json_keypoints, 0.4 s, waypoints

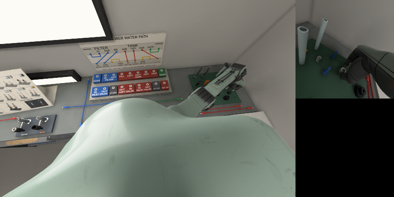R 260 -784 936, 0 0 -100, -34 -94 0, 5, tips 19 38 148, 21 71 150, 8 53 82, -13 49 73. Base. Camera 86 -20 1641, 38 -14 -91, -34 -94 0
{"arm": {"points": [260.0, -783.7, 1056.3, 263.9, -772.1, 936.3, 255.4, -795.5, 936.3], "thumb": [19.1, 38.0, 147.9], "index": [21.4, 71.1, 149.6], "middle": [8.3, 52.8, 82.2], "ring": [-13.4, 48.7, 73.0]}, "base": [0.0, 0.0, 0.000]}

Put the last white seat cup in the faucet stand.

{"arm": {"points": [260.4, -783.1, 1069.9, 263.4, -773.8, 949.9, 256.6, -792.6, 949.9], "thumb": [20.5, 47.1, 145.5], "index": [22.6, 62.6, 147.0], "middle": [8.3, 52.9, 77.1], "ring": [-13.5, 50.0, 69.0]}}
